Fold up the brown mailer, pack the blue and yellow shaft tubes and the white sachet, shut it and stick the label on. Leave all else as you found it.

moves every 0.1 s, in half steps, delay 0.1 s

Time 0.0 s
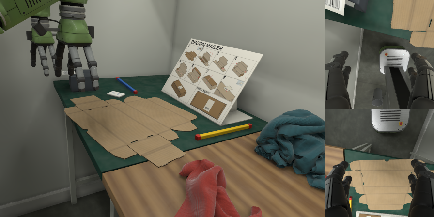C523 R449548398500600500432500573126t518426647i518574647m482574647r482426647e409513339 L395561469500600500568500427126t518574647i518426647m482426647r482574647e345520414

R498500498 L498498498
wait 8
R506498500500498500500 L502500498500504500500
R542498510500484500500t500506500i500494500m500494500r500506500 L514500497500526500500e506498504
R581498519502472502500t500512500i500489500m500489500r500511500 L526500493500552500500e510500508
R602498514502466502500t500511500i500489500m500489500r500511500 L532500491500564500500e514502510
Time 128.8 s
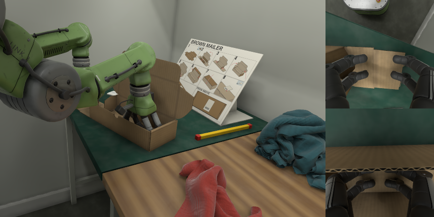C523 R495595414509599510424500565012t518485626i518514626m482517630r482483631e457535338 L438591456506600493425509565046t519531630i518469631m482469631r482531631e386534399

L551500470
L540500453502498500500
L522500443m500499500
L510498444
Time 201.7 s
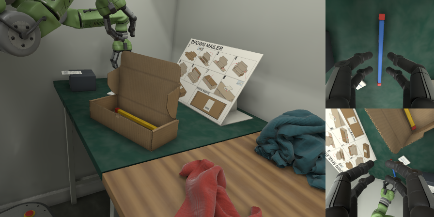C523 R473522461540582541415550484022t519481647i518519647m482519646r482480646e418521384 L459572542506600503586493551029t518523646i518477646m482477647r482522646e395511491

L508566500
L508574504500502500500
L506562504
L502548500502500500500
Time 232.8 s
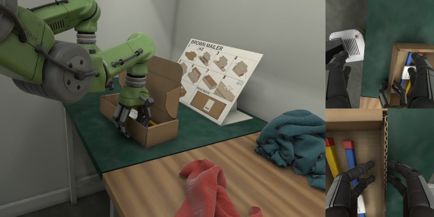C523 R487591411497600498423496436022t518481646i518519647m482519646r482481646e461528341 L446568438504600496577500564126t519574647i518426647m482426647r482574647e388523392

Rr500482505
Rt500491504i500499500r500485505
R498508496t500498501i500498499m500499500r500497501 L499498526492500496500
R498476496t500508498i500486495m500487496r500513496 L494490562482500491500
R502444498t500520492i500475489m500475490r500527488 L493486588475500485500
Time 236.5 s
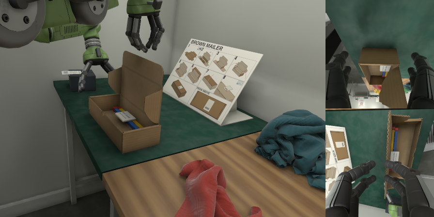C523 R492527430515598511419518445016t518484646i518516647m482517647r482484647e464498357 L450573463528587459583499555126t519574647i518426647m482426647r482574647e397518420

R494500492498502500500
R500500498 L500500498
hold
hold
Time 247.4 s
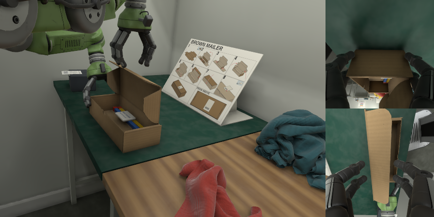C523 R484539424500600500416500445060t518462646i518538647m482537646r482462647e463502354 L456585454528587458584500555104t519560646i518440647m482436646r482565646e398525415

hold
hold
R516502509
R531506521
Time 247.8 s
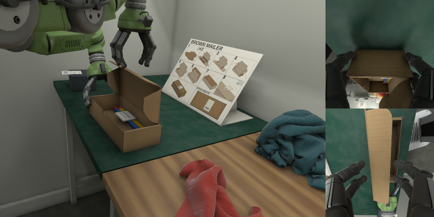C523 R484539424500600500416500445060t518462646i518538647m482537646r482462647e463502354 L456585454528587458584500555104t519560646i518440647m482436646r482565646e398525415

R527514519e515496523 Le502500504
R514520508e506504508
R498526496e498514496
R488528490
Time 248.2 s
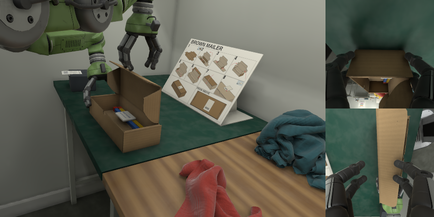C523 R489542428500600499416499445060t518462646i518538647m482537646r482462647e466502358 L457585454527587458584500555104t519560646i518440647m482436646r482564646e398525415

R486532488
R488532492
R494522494m500501500
hold
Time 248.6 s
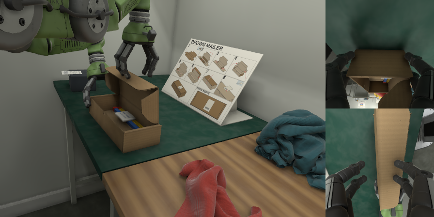C523 R487548427500600500416500445060t518462646i518538646m482538646r482462647e464506356 L456585454528587458584500555104t519560646i518440647m482436646r482565646e398525414

hold
hold
R496506496500500502500t500506500i500494500m500495500r500506500
R496510494498500502500t500511500i500489500m500489500r500511500
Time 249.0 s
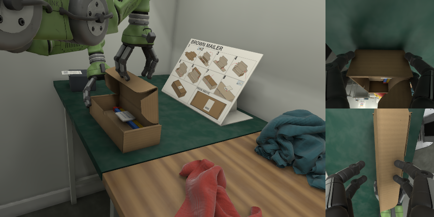C523 R487549427500600500416500445060t518462646i518538646m482538646r482462647e464507356 L456585454528587458584500555104t519560646i518440647m482436646r482565646e398525414

R496512494498500502500t500512500i500488500m500488500r500512500
R496510496498500504500t500511500i500488500m500488500r500512500
R496510494498500504500t500503500i500496500m500496500r500505499
R496508494498500502500t500511497i500484496m500484496r500517495
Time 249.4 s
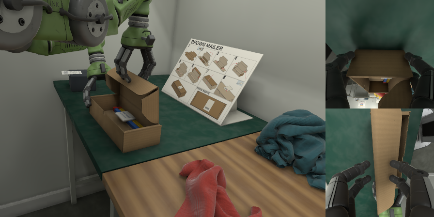C523 R486551426497600498416497445037t518474647i518528646m482528646r482474647e464507356 L456585454528587458584500555104t519560646i518440647m482436646r482565646e398525415

R496510494498500502500t500520492i500471489m500472489r500529488
R498508496498500504500t500517494i500475491m500475491r500524491
R496506494498500504500t500507498i500489497m500489497r500512496
R494504494t500501500i500497499m500497500r500506498
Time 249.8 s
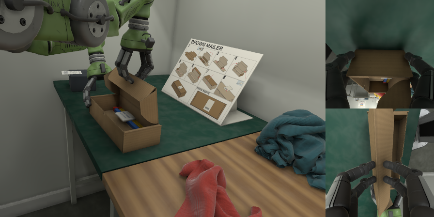C523 R485553426495600496417494445010t518487643i518513643m482513642r482487643e465507356 L456585454528587458584500555104t519560646i518440647m482436646r482565646e398525414

R492504492498500502500t500499500i500500501m500500501r500504499
R490506490t500497501i500503501m500504501r500500501
R483512485506500490500t500496502i500505502m500505502r500498501
R475518481515500477500t500496502i500506502m500506502r500496501
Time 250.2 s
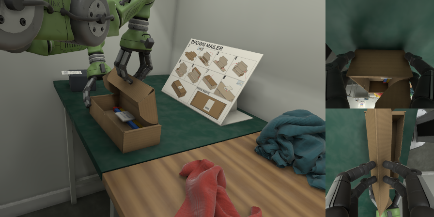C523 R484553425493600495417492445013t518485644i518514644m482514644r482486644e465507356 L456585454528587459584499555104t519560646i518440647m482436646r482565646e398525414

R471520477519498471500t500496501i500505502m500506502r500496501 L500496498
R471522477519500469500t500497501i500504501r500497501
R473524479519500469500m500503501r500498501
R473528479519500469500t500502499i500497499m500497499r500504499
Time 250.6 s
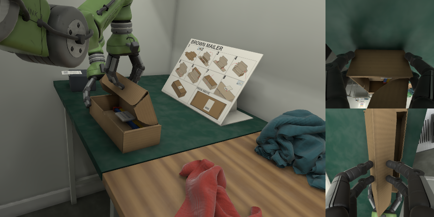C523 R479556422512599508417515446026t518479646i518521646m482521646r482480646e457516344 L456585454528587459584499555104t519560646i518440647m482436646r482565646e398525414

R475528479521500469500t500504498i500495498m500495498r500507498
R477530481521500469500r500507498
R479532481521500469500t500504499i500495499m500495499
R481532483519500469500
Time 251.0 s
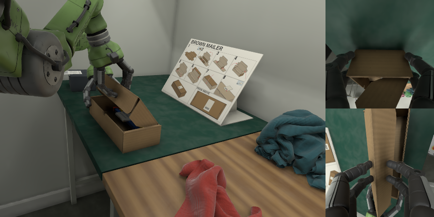C523 R474561419534591522423541450026t518479645i518521645m482522645r482479645e453525331 L456585454528587459584499555104t519560646i518440647m482436646r482565646e398525415

R483534485519500469500
R485536485521500469500
R486536488521498469500m500495499r500505499
R488534488519498471500
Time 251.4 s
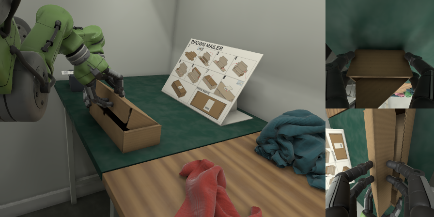C523 R471567416553577535435564458025t518480645i518521645m482521646r482480645e452531320 L456585454528587458584499555104t519560646i518440647m482436646r482565646e398525415

R492522492513500482500i500495499
R498510496
R502502498500500498500
Ri500496499
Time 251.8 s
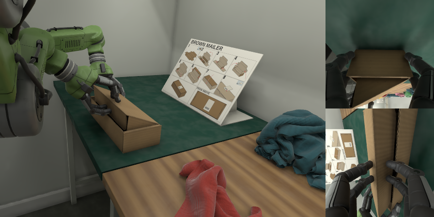C523 R469571415563566541445575464025t518480645i518521645m482521645r482480645e453533316 L457585454528587458584499555104t519560646i518440647m482436646r482565646e398525415

hold
R502500498500500502500 Lt500504500i500496499m500542501r500457501
R502498498494500512500 Lt500510500i500490500m500536505r500463505
R502494498485500523500 Lt500509501i500488500m500531508r500468508
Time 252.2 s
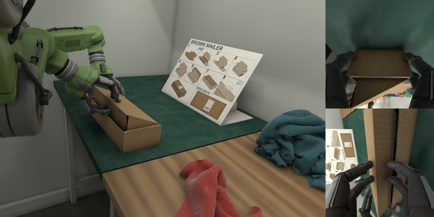C523 R469571415562567541444574463025t518480645i518521645m482521645r482480645e453533316 L456585454528587458584500555108t519562646i518438646m482436646r482565646e398525415

R500492498481500529500 Lt500506501m500528508r500471508
R500492498479500529500 Lt500505500m500526507r500473507
R500494498479500529500 Lm500525506r500474506
R500494498481500529500 Lm500525505r500475505
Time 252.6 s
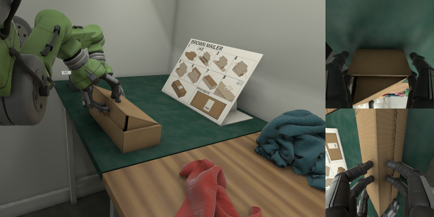C523 R469570415546583530431555454024t518480646i518520645m482520645r482480646e452531320 L456584454528587458584499555126t519572647i518427647m482434649r482566649e398525415

R500494498481500529500m500498499r500506498 Lm500524505r500476505
R500496498479500529500t500505499i500496499m500497499r500508498 Lm500523505r500478505
R500498498479500529500 Lm500522504r500479504
R498500498481500529500i500498500m500498500r500507499 Lm500520504r500481504
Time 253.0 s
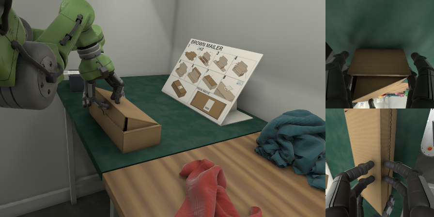C523 R468569415527595517421532448017t518483645i518516644m482516644r482481645e452528327 L456584454528586458584499555126t519573646i518427647m482433649r482567649e398525415

R494508496481500529500t500500501i500501501m500501501r500503500 Lm500519504r500482504
R490518492483500527500t500498501i500503501m500503501r500501500 Lm500517503r500484503
R490524492489500518500t500494502i500506502m500506502r500495501 Lm500516503r500485503
R492528492 L498500498m500515503r500486503
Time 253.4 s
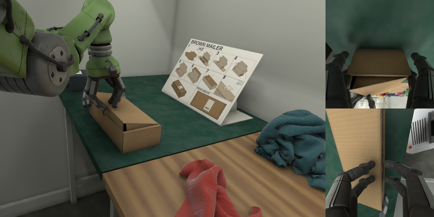C523 R466571414507600505417509445017t518483646i518516645m482517645r482481646e454525335 L456584454528586458584499555126t519573646i518427647m482433649r482566649e398525415

R494532492r500497501 L490484510m500513503r500488503
R494532492498500500500 L481466523m500511503r500489503
R496524494t500498500r500498501 L477454535m500510502r500491502
R498508498t500499500 L477450539m500508502r500492502
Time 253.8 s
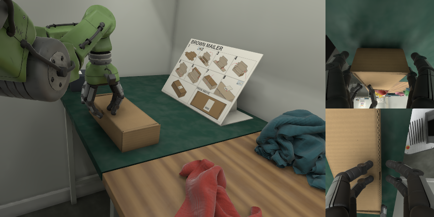C523 R465576413506600504417507445026t518479646i518521646m482521646r482478646e454526334 L454581457527587458584500555126t519573646i518427647m482434649r482566649e398524416

R500484496498500502500 L479450539m500507502r500494501
R500460498498500504500 L479456533m500496499r500505499
R502444500r500501500 L487472518m500488497r500512497
R502444498498500502500r500502500 Lm500488496r500512496
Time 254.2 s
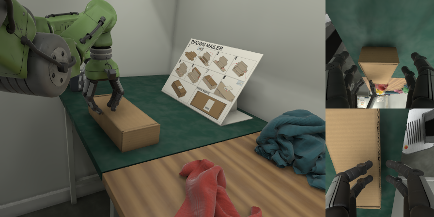C523 R465571413504600503417505445027t518478646i518521646m482521646r482476647e454525335 L450571465528587458584499555126t519573647i518427647m482438650r482562650e397518421

R500464496e502474510 L498498496m500491497r500508497e502502502
Re502488506 L500498496500498500500e502496502
R500498498 L500498498
hold
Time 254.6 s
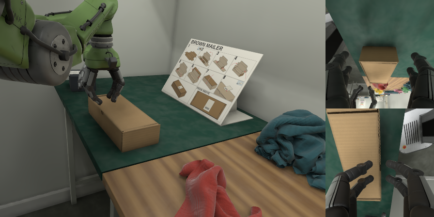C523 R465565412503600502417504445027t518478646i518521646m482521646r482478647e455521336 L450571465528586458583500555126t519573646i518427647m482428647r482572647e397517422

hold
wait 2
R500496498
hold
hold
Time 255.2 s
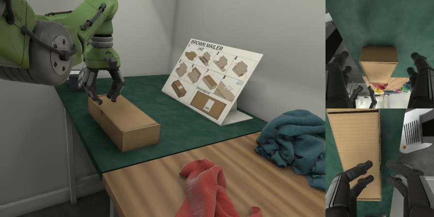C523 R465565412503600502417504445027t518478646i518521646m482521646r482478647e455521337 L450571465528586458583500555126t519573646i518427647m482427647r482572647e397517422

hold
R541498479500504502500t500499500i500502500m500502500r500499500 L508492512492470504500t500494500i500506500m500505500r500495500
R580498459500508502500 L513484528486440507500t500488500i500511500m500511500r500489500
R598498449500510502500 L517480535482426507500t500488500i500512500m500511500r500489500
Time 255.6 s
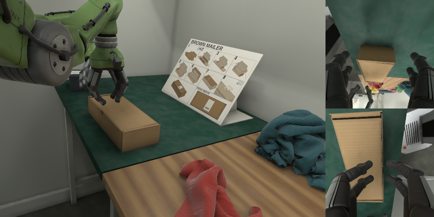C523 R471565410503600502416503447028t518478647i518522646m482522646r482478647e455521336 L451570467532585459574504567124t519570647i518431647m482430647r482570647e397516422

R598496451500510500500 L517480533482426507500t500490500i500511500m500511500r500489500
R600496452498510500500 L517480533480428507500t500494500i500511500m500510500r500490500
R598496451498510500500 L517480533478428505500t500495500i500511500m500511500r500489500
R598496453498510498500 L517482535474428501500t500495500i500511500m500511500r500489500
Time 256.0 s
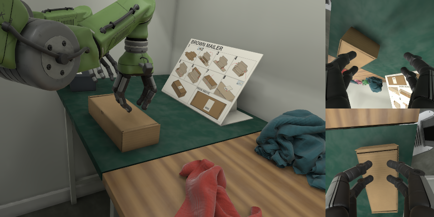C523 R491564400501600501412502453029t518477647i518523646m482523646r482477647e458520331 L455566475547582468529519594096t519557647i518445647m482444647r482556647e395515423

R598496453498510498500 L517482535472430499500t500494500i500511500m500511500r500489500
R598496453500510500500 L517480535470430499500t500493500i500511500m500511500r500489500
R598496451500510500500 L517480533468432497500t500492500i500512500m500511500r500489500
R598494451498510498500 L519480533466432495500t500491500i500512500m500511500r500489500
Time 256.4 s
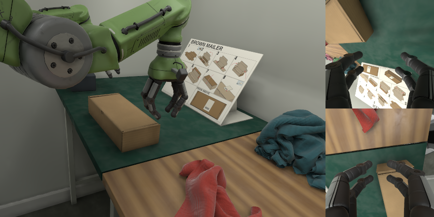C523 R512564391500600501409501459029t518477647i518523646m482523646r482477647e463519332 L459562483561577479480540589076t519550647i518458647m482457647r482543647e393514424

R598494451498510498500 L519482533462434493500t500491500i500512500m500512500r500488500
R598496453500510500500 L517482533460436491500t500491500i500512500m500512500r500488500
R598496453500510500500 L517482533460436489500t500490500i500513500m500513500r500487500
R598494453498510498500 L517482533458438486500t500488500i500506500m500507500r500493500
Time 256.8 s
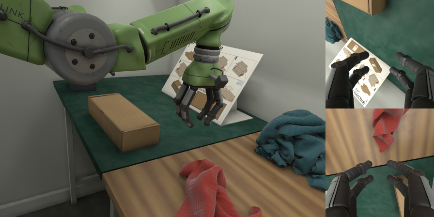C523 R533563381500600501406500466029t518477647i518523646m482523646r482477647e472517334 L463558491572569491447563556051t519539647i518472647m482470647r482529647e392513424

R598494451498510498500 L517482533457440484500t500488500i500506500m500506500r500494500
R598496451500510498500 L517480533457440482500t500488500m500504500r500496500
R590496457500508498500 L517480531461444483500t500497499i500507498m500507498r500493498
R557496472500506498500 L509488518474464489500t500490497i500518494m500519494r500482494
